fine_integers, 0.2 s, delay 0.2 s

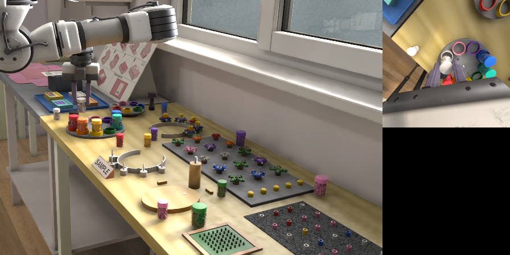R 441 338 79, 0 1 -100, 98 -22 -1, 29. Base. Camera 256 -1178 488, 33 89 -31, 94 -33 5
44133,33760,7920,-24472,-19584,-2,2909,0,0,0

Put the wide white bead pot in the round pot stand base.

44133,33768,7381,-24463,-19584,-16,2409,-7,1,1
